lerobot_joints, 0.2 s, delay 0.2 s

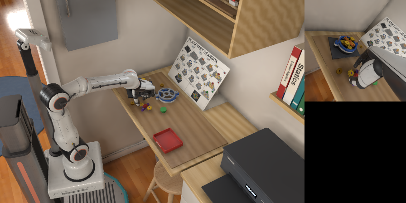R joints -28 -11 120 6 41 -37, 469 287 51, 0 0 -100, 72 69 0, 22, tips 21 36 176, 22 97 178, 9 62 105, -14 57 94, -30 56 84. Torso joints 269. Base. Camera 215 -1037 1245, 18 73 -67, 97 -23 1
{"j1.pos": -28.4, "j2.pos": -10.6, "j3.pos": 120.3, "j4.pos": 5.9, "j5.pos": 41.3, "j6.pos": -36.6, "grip.pos": 16, "thumb_x.pos": 21.0, "thumb_y.pos": 36.3, "thumb_z.pos": 176.3, "index_x.pos": 21.7, "index_y.pos": 97.2, "index_z.pos": 178.3, "middle_x.pos": 9.3, "middle_y.pos": 61.6, "middle_z.pos": 104.8, "ring_x.pos": -13.8, "ring_y.pos": 57.2, "ring_z.pos": 94.1, "little_x.pos": -30.4, "little_y.pos": 55.7, "little_z.pos": 84.4, "t1.pos": 268.9, "forward.pos": 0.0, "left.pos": 0.0, "turn_left.pos": 0.0}

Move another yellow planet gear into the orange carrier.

{"j1.pos": -28.3, "j2.pos": -9.9, "j3.pos": 121.9, "j4.pos": 7.7, "j5.pos": 38.8, "j6.pos": -37.3, "grip.pos": 16, "thumb_x.pos": 21.1, "thumb_y.pos": 36.9, "thumb_z.pos": 176.4, "index_x.pos": 21.6, "index_y.pos": 96.0, "index_z.pos": 178.2, "middle_x.pos": 9.2, "middle_y.pos": 61.7, "middle_z.pos": 105.0, "ring_x.pos": -13.8, "ring_y.pos": 57.2, "ring_z.pos": 93.7, "little_x.pos": -29.7, "little_y.pos": 55.9, "little_z.pos": 84.1, "t1.pos": 268.9, "forward.pos": 0.0, "left.pos": 0.1, "turn_left.pos": 0.0}
